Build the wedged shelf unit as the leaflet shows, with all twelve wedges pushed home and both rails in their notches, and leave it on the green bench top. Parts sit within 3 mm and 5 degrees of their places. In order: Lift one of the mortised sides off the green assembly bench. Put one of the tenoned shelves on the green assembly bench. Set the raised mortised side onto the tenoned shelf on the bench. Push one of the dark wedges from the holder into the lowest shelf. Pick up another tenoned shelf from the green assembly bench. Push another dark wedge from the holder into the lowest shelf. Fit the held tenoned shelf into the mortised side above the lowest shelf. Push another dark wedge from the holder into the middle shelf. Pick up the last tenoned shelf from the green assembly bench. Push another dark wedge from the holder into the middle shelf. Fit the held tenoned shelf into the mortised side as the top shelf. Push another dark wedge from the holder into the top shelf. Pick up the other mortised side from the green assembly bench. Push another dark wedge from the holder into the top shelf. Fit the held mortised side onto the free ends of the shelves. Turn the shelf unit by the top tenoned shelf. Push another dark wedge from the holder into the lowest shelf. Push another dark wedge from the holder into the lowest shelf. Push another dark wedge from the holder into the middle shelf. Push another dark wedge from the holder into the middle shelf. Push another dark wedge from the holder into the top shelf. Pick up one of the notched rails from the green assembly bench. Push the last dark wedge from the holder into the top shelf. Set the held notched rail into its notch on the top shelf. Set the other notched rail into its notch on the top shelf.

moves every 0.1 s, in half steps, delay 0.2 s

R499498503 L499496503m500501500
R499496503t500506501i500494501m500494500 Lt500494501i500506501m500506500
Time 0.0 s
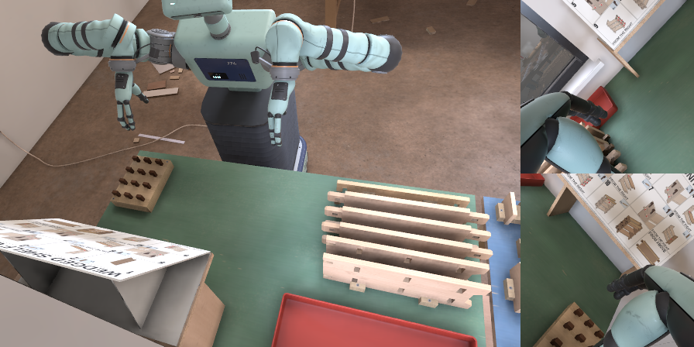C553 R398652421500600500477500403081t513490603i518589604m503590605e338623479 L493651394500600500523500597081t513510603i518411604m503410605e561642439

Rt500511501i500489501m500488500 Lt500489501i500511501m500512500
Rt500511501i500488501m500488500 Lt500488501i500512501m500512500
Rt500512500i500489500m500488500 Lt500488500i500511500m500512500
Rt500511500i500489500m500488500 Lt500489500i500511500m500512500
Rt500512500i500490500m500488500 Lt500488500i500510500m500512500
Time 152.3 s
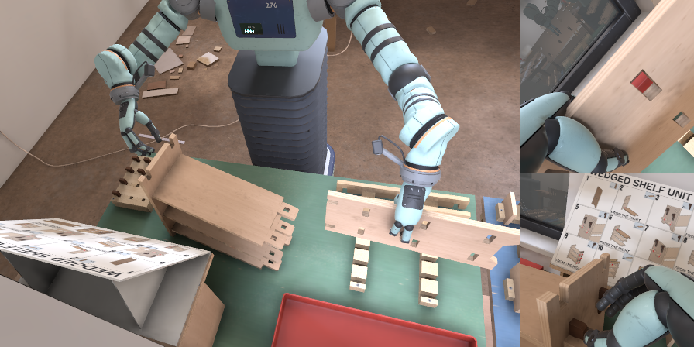C553 R417643386545586478476488404024t512521604i518557605m503559606e374653469 L548660327500600500528500596006t514473604i521454605m504453605e572646414

R497454490495454525500
R503458487495454525500
R508464485497454524500
R513470482499454525500 Lt503476490i495514493m500509495
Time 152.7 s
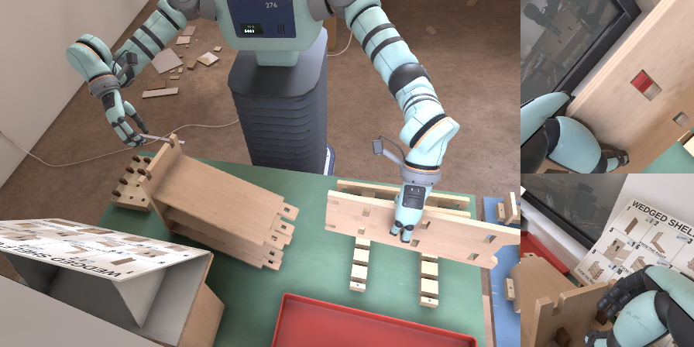C553 R416633384535593489514483403024t512521604i518557605m504558605e376644462 L548660327500600500528500596006t514473604i521454605m504453605e572646414

R517478480499454525500
R520488478502454526500
R522498477502454526500 Li499513494
R525504478504454525500
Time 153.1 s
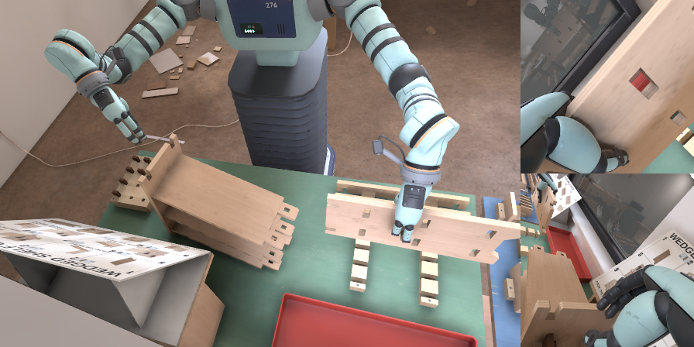C553 R418629379519598499551489415024t512521604i518557605m504558605e383633452 L548660327500600500528500596006t514473604i517454605m503454604e572646414

R526508480506454524500
R522510482506456524500
R519514484506458524500
R512510489506468520500 Lt501476490m501506497
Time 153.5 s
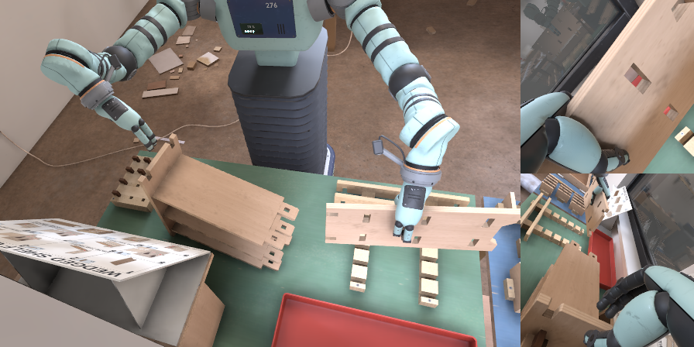C553 R423630374500600506578504438024t512521604i518557605m504558605e395624443 L548660327500600500528500596006t515473604i516453605m503455604e572646414

R507504496502478513500
R503502501501488506500
hold
R498498505499498503500
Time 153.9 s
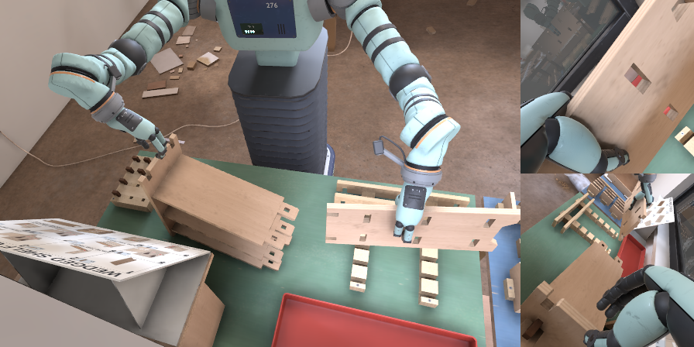C553 R426633371486599508589516458024t512521604i518557605m504558605e403619439 L549660327500600500528500596006t514473604i516453605m503455604e572646414

Lt500476490
hold
hold
hold
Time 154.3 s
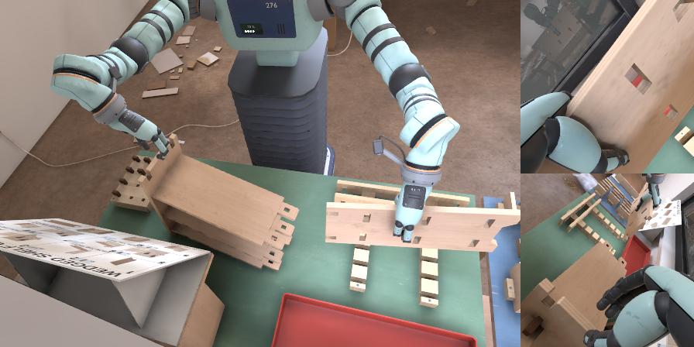C553 R426633371484598508590517459024t512521604i518557605m504558605e403619439 L549660327500600500528500596006t514473604i516453605m503455604e572646414

hold
R495496507
Lt499476490
hold
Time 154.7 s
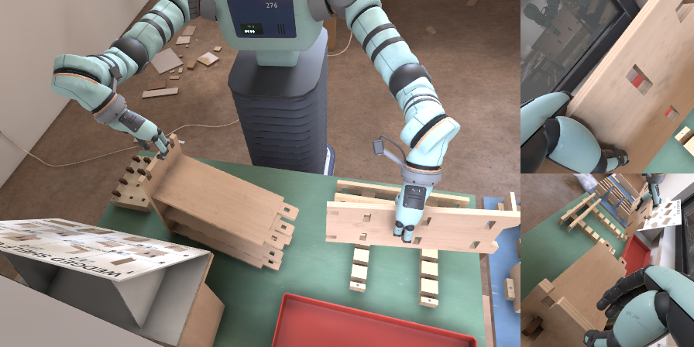C553 R426633371484598508589517459024t512521604i518557605m504558605e403619439 L549660327500600500528500596006t514473604i516453605m503455604e572646414

hold
R500516504
R498534505
R495540507
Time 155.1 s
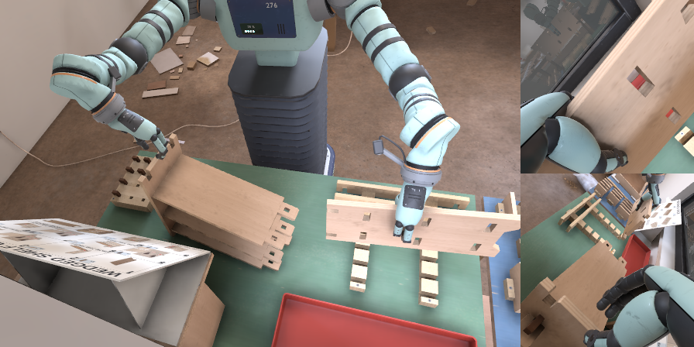C553 R425633371484598508589517459024t512521604i518557605m504558605e402620440 L549660327500600500528500596006t513473604i516453605m503454604e572646414

R492542506e498540505
R490542507
R493542508500502500500t500501500i500498500m500497500
R495534507t500504500i500496500m500495500
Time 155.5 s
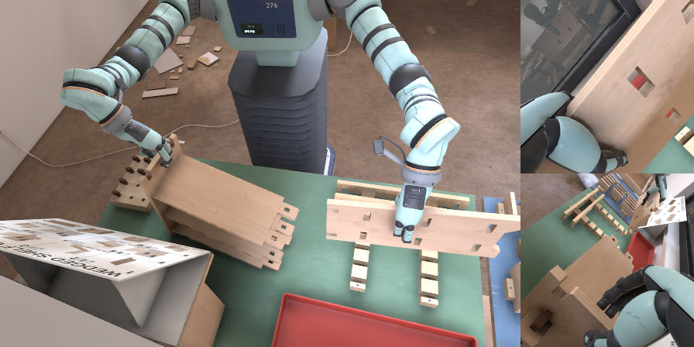C553 R424643372484598507589517459024t512521604i518557605m504558605e400628441 L549660327500600500528500596006t513473604i516453605m503454604e572646414

R495524507i500496500
R496512506t500504500i500496500m500495500
Rt500503500i500496500m500495500
R498498505t500503500i500496500m500495500
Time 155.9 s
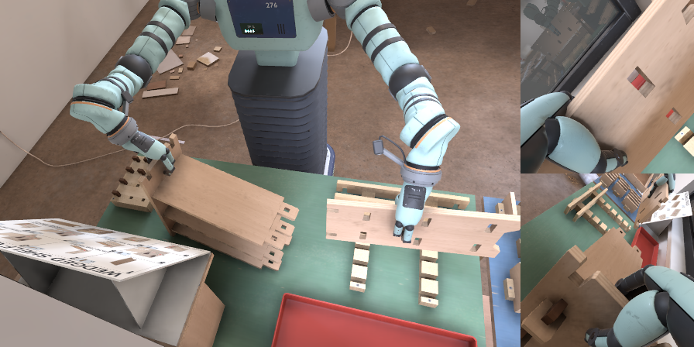C553 R423651372484598508589518458016t512524604i518553605m504553605e399633442 L549660327500600500528500596006t513473604i516453605m503454604e572646414

Rt500503500i500496500m500495500
Rt500499500i500495500m500499500
Ri500495500
Rt501512497i499494498m500495498
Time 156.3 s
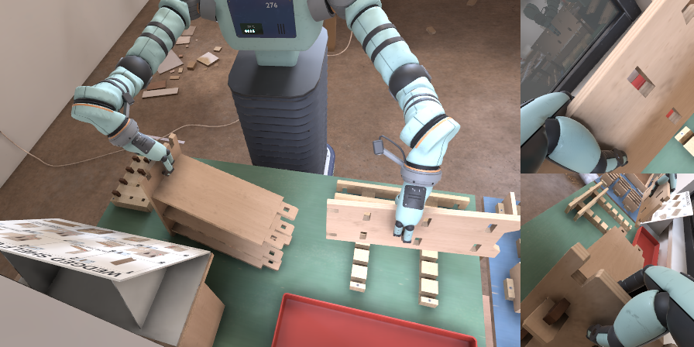C553 R423651372484598508589517458010t512527604i518549605m503549606e399633442 L549660327500600500528500596006t513473604i516453605m503454604e572646414

Rt503524491i499487494m500491496 Lt499476490
Rt504532484i499480489m501488494
Rt504530485
R497498504t504530485i499479489m501487494 L497494504501500497500
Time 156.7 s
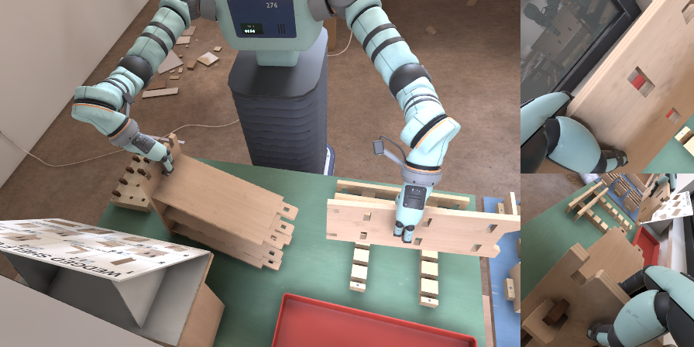C553 R423651372484598508589518458007t513528604i518547605m503548605e399633442 L549660327500600500528500596006t512473604i516453605m503454604e572646414

R497504504 L494492501498504487500
R498510505499500498500 L490492498494510476500
R490512507497500495500 L486492498492516466500
R483510511495500491500 L483494497492518462500
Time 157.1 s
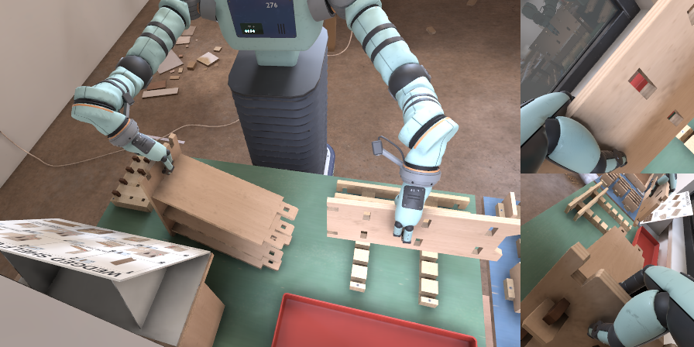C553 R423651372485599507589517458006t513529604i517547605m507547605e399634442 L548660327506600499530499595006t512473604i516453605m503454604e571645414

R480510513495500491500 L483494497493516461500
R477510512496500488500 L483492497493516461500
R476510514496500488500 L484492499493518459500
R476510514496500488500 L485494501494518458500
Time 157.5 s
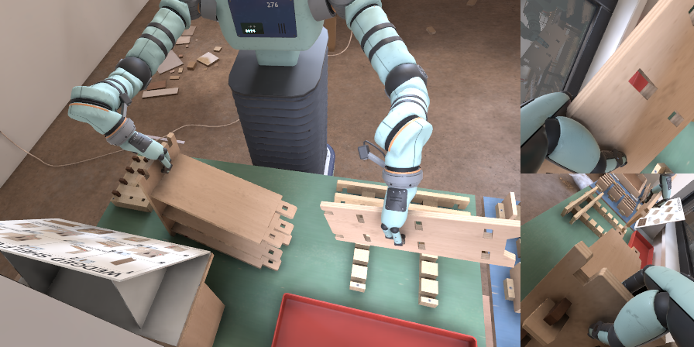C553 R422651373491600504590510457005t512529604i517547605m507547605e395637444 L547660325533594492541494591006t512472604i516453605m503454604e567644412

R477510512495498489500 L485494501495518460500
R477510512495498489500 L485494501496518462500
R476510514496500488500 L487494500496516462500
R476510514495500487500 L487496502495516460500
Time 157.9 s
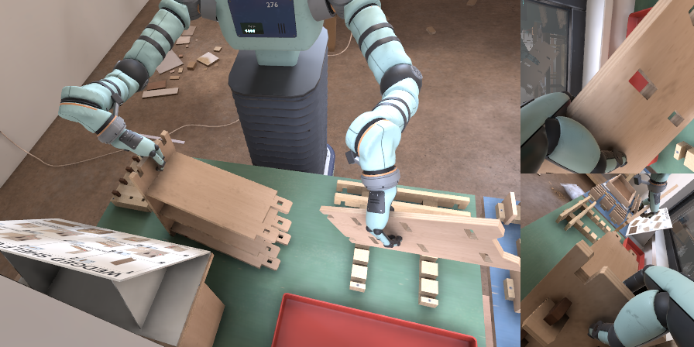C553 R418651375499600500591500458005t512529604i517547605m507547605e392640447 L545659324559579482549483585006t512472604i516453605m503454604e565643411

R475510513495500487500 L487496505497518459500
R472512516496500488500 L488496504500518460500
R472512516495500491500 L488494504500516460500
R473512514495500491500 L489496505498516461500
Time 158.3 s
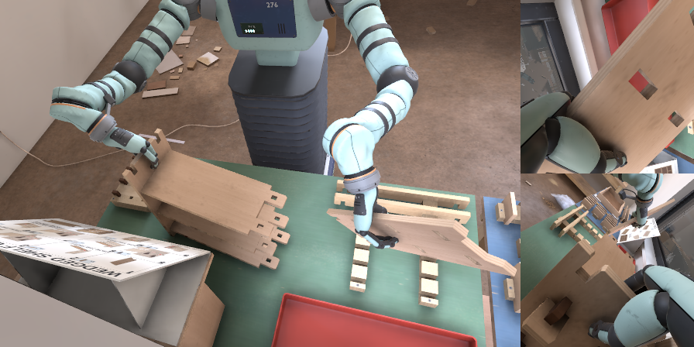C553 R414651377509600496590490458005t512530604i517547605m507548606e388643451 L544659324577558472553468579006t512472604i516453605m503453604e563643411

R476512514497498490500 L489498505500516460500
R474512515497500490500 L489498505502514459500
R473514514496500493500 L489496505504514460500
R475514513496500493500 L490496507504514460500
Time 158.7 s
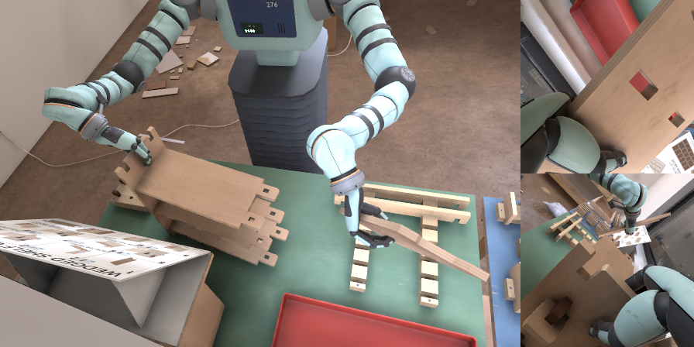C553 R410651379516598493589482458005t512530604i517548605m507548606e385645454 L542658324587532462550452572006t511472604i516453605m503453604e562644411

R483512511 L491496509504514460500
L493498508506514459500
L495498507506514459500
L496498509507514461500
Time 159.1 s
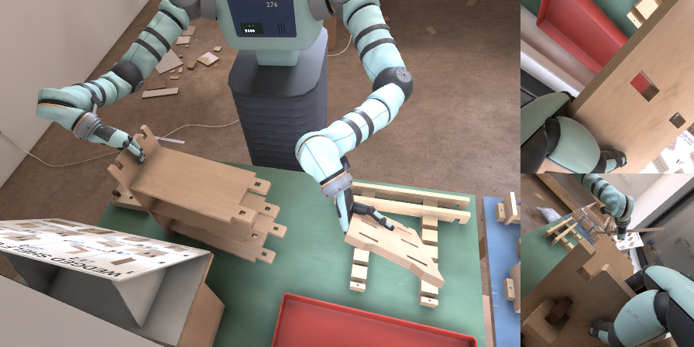C553 R406651381520597490588478458005t512530604i517548605m507548606e384647456 L541657325588506453540436565006t511472604i516453605m502453604e561644411

R497512504 L496496509507514461500
L496496509507514461500
L495496512507514461500e512492501
L495496512507514461500
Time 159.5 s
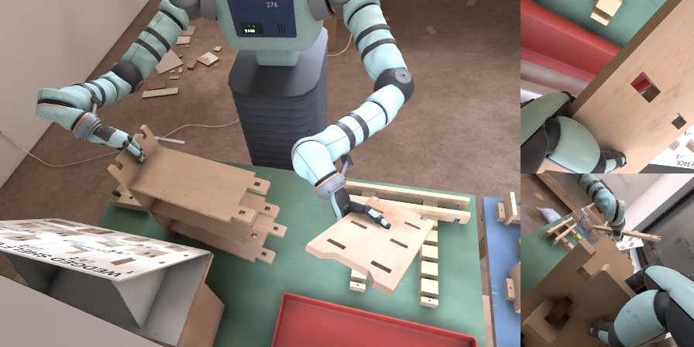C553 R406651380520597490588478458005t512530603i517548605m507548606e384647456 L540657326580483443524422558006t511472604i516453605m502453604e563645411

L496496511507514461500
L496496511509514460500
L497496513509514460500
L496494513510512461500
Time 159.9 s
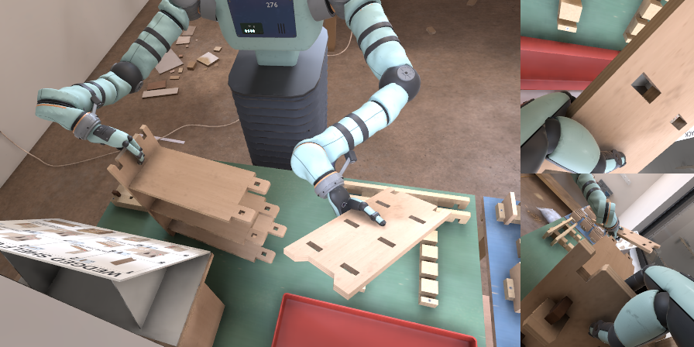C553 R406651380520597490588478458005t512530603i517548605m507548606e384647456 L539657327565464433505414551006t511472604i516453605m502453605e566643412

L495494512511512461500
L496494511510512459500
L495494512511512461500
L495492512510514461500
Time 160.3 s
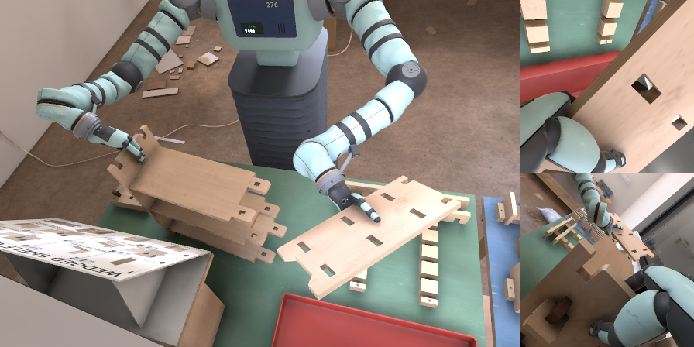C553 R406651380520597490588478458005t512530603i517548605m507548606e384647456 L538656329545453424483412544006t510472604i516453605m502453605e570641412

L495492512510514461500
L495494512512514462500e516474501
L492494511512516462500
L490494512512516462500
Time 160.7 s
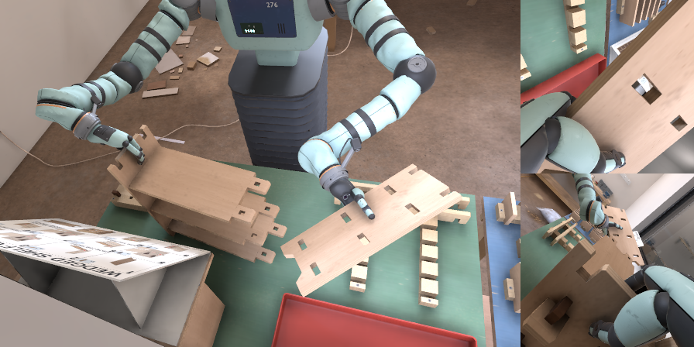C553 R406651380520597490588478458005t512530603i517548605m507548606e384647456 L536655331521450416461417539006t510472604i516453605m502453605e574637413

L489496510512516462500t503477490
L487494509511516461500
Rm497486492 L484496508511516461500
L484496508510516463500
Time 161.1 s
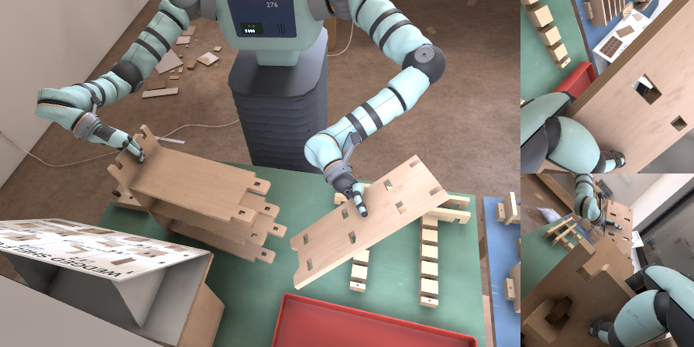C553 R406651380520597490588478458005t512530603i517548605m507548606e384647456 L534656333496456410443427538006t510472604i516453605m502453605e578632414

L479498506510516463500
L475500504510518463500
L468502503510520463500
L461504502510518461500
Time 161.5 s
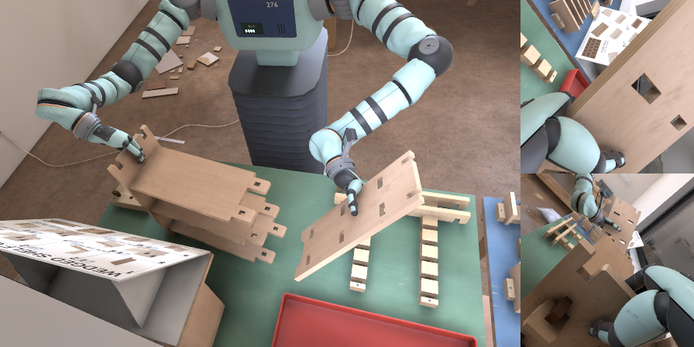C553 R406651380520597490588478458005t512530603i517548605m507548605e384647456 L529656334474469409429443540006t510472604i516453605m502453605e579627414

L452510502504516460500
L441514503502514459500e460496482
L429520507500510460500e444506479
L420526511497504459500e431520479
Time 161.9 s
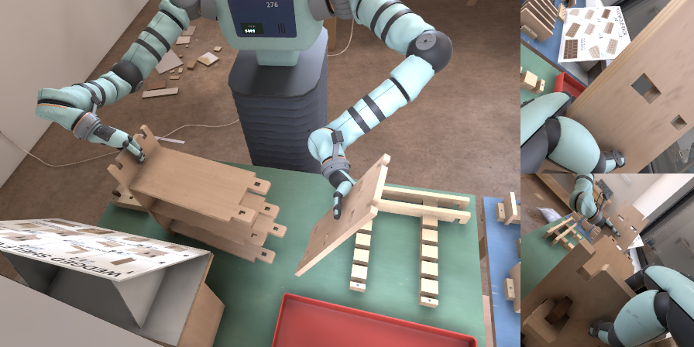C553 R406651380520598490588478458005t512530603i517548605m507548605e384647456 L520660334455485412420463547006t510472604i516453605m502453605e574625411

L414528521493498459500t504477490e421532482
L413528528491496460500
L426526526494494470500
L445520524496496484500
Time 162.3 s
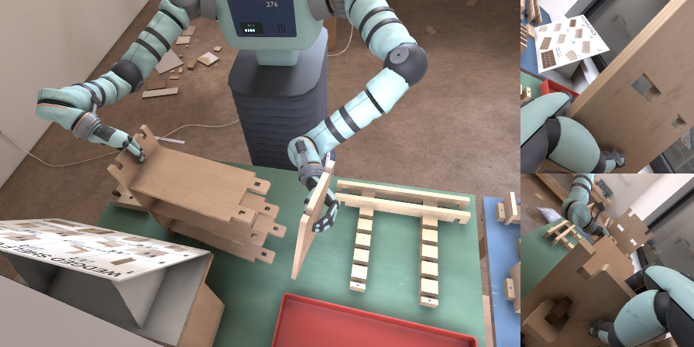C553 R406651380520598490588478458005t512530603i517548605m507548605e384646456 L502666337451497413414491549006t511472604i516453605m502453605e558631407

L461512520499498494500
L471508515
L482504509
L492500506
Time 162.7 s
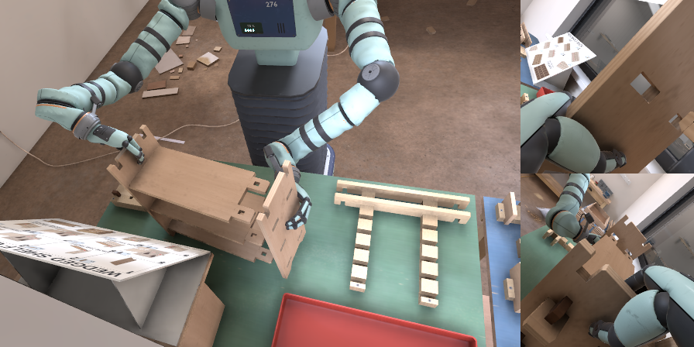C553 R406651381520597490588478458005t512530603i517548605m507548605e384646456 L491671341453501412412502547006t511472604i516453605m502453605e549637407

L496498505
hold
hold
hold
